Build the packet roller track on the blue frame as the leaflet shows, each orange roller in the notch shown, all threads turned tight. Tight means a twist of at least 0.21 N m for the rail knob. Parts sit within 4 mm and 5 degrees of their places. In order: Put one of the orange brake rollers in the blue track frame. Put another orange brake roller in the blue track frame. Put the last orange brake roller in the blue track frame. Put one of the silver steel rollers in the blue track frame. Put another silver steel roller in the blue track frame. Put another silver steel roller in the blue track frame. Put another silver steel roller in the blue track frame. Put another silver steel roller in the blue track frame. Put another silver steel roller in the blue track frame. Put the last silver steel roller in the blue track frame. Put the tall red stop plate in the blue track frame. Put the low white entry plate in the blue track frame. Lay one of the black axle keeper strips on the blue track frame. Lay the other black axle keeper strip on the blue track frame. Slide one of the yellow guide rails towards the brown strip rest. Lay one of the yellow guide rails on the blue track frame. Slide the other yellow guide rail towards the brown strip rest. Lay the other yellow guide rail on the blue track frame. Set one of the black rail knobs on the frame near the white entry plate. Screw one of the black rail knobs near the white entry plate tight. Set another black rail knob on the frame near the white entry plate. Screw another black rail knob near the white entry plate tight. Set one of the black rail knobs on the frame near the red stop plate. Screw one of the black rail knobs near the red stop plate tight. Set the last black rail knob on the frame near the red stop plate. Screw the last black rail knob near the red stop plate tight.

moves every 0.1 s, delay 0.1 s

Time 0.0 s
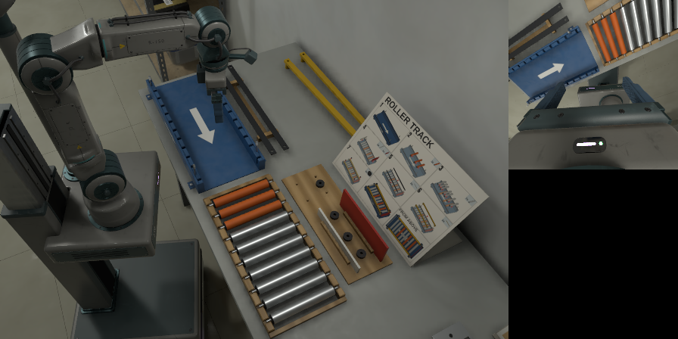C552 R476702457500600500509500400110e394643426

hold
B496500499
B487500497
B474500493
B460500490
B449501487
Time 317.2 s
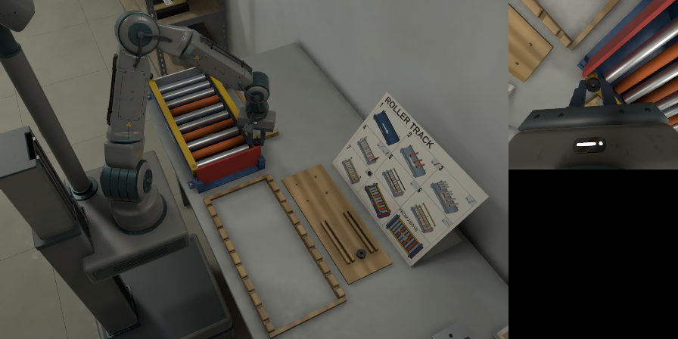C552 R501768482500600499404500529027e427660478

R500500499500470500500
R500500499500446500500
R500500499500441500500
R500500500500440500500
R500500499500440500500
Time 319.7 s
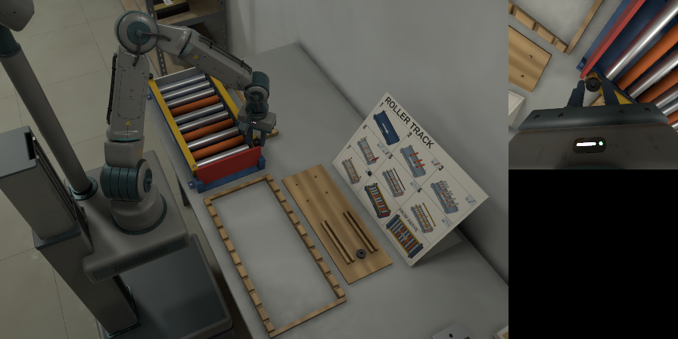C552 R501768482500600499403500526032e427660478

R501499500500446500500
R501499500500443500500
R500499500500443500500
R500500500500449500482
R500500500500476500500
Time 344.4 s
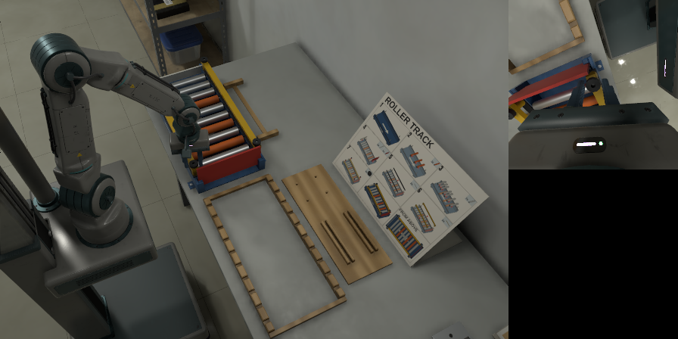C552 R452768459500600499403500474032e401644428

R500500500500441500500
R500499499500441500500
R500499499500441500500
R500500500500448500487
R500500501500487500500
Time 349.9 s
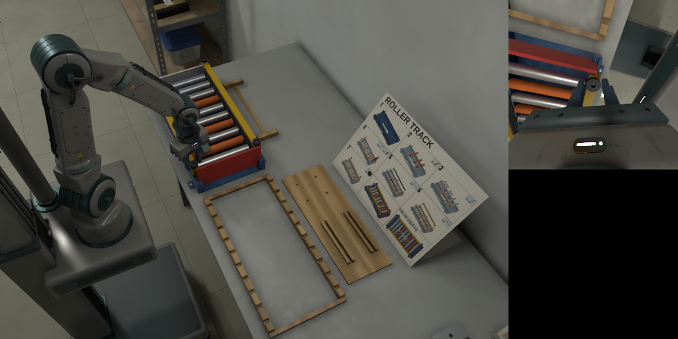C552 R452768459500600499437500422032e401644427

R500500500500449500487
R500500500500487500500
R500500500500530500500
R500500500500554500500
R500500500500559500500
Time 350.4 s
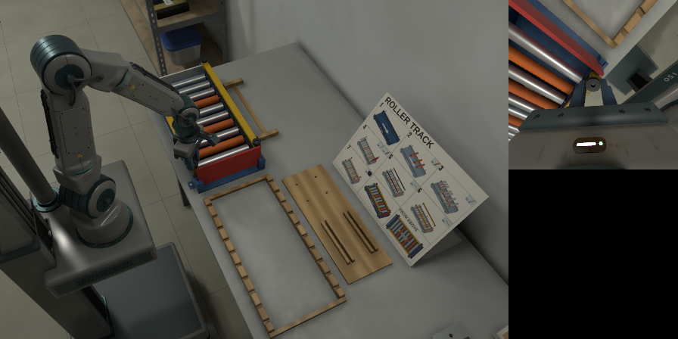C552 R452768459500600499456500410027e402644426

R500500500500559500490
R500500500500560500500
R500500500500560500500
R500500500500552500510
R500500500500513500506
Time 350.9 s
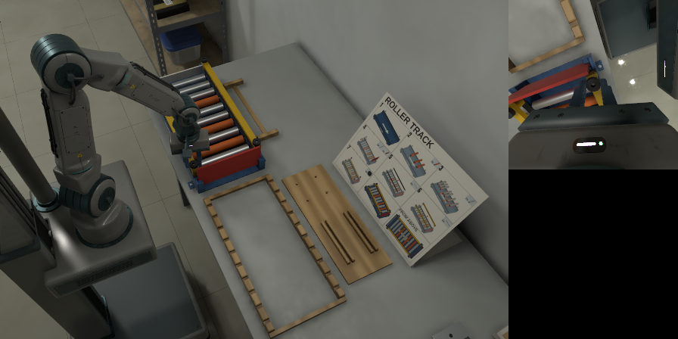C552 R452768459500600499400500493029e401644427

R500500500500470500500
R500500499500446500500
R500500499500441500500
R500500500500440500500
R500500500500440500500
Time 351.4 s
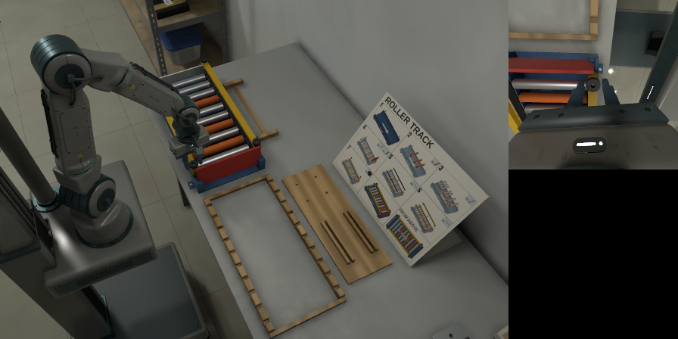C552 R452768459500600499422500437033e402644427

R500500500500441500500
R500500500500448500486
R500500500500485500500
R500500500500526500500e498500504
R500500500500550500500
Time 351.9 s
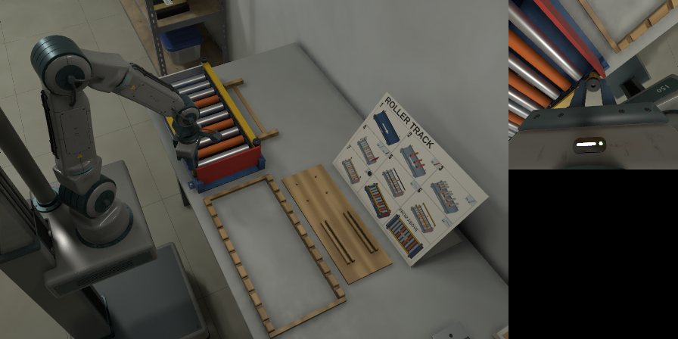C552 R452768459501600500476500403025e402644426

R500500500500555500500
R500500500500556500490
R500500500500555500500
R500500500501555500500
R500500500501552500500
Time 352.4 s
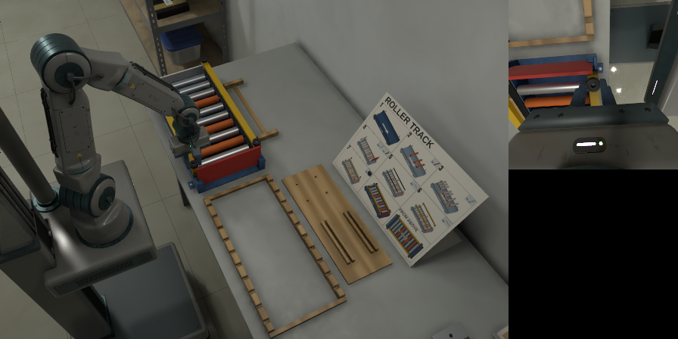C552 R452768459500600499407500464025e401644428

R500500500500534500500
R500500500500514500500
hold
hold
R500500500500478500510
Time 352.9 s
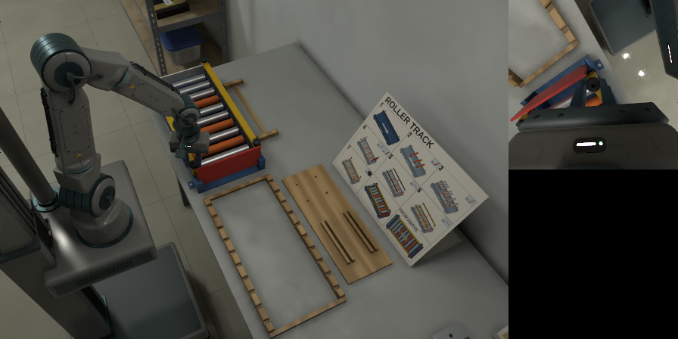C552 R452768459500600499400500503025e401644428

R500500500500457500507
R500500500500446500500
R500500500500445500500
R500500500500444500500
R500500500500445500500
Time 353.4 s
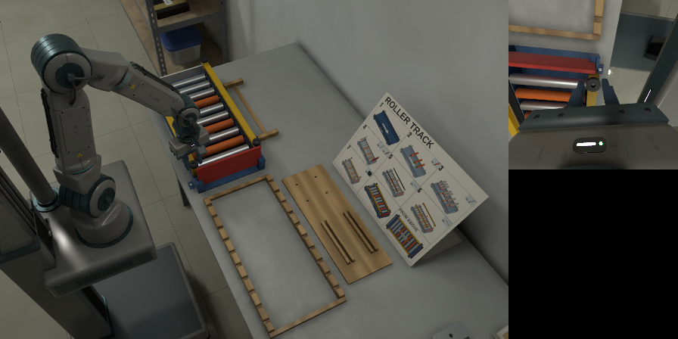C552 R452768459500600499426500433032e402644427

R500500500500445500500
R500500500500452500487
R500500500500490500500
R500500500500531500500
R500500500500554500500
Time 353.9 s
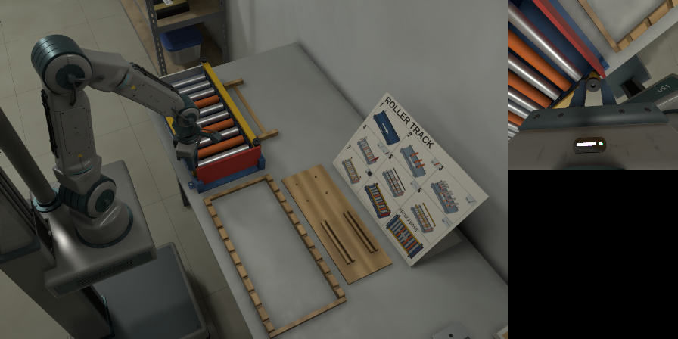C552 R452768459500600499474499403026e402644427

R500500500500559500500
R500500500500560500490
R500500500500560500500
R500500500500559500500e496501504
R500499500500552500510
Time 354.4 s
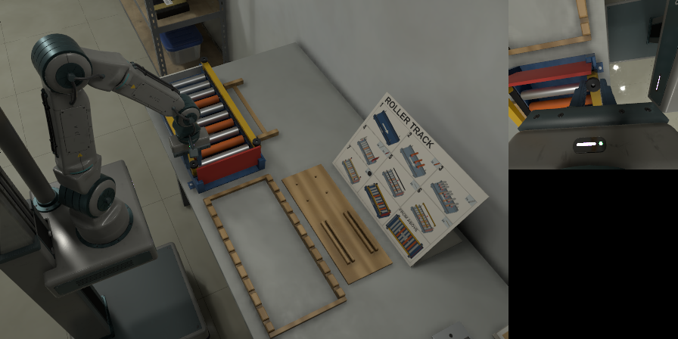C552 R452768459500600499404500473026e402644427

R500499500500513500507
R500499500500470500500
R500500500500446500500
R500500500500441500500
R500500499500441500500
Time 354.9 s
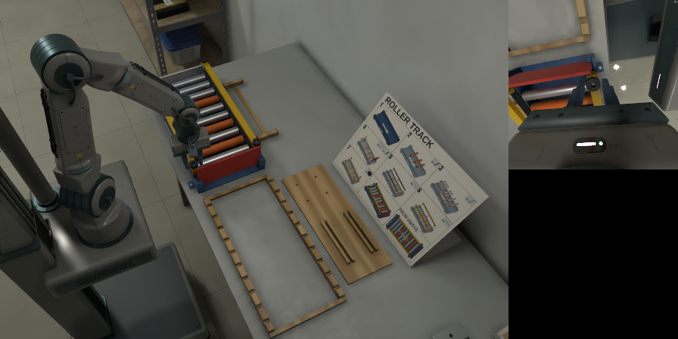C552 R452768459500600499411500455033e401644428

R500500499500440500500
R500500500500440500500
R500500500500448500486
R500500500500487500500
R500500500500530500500
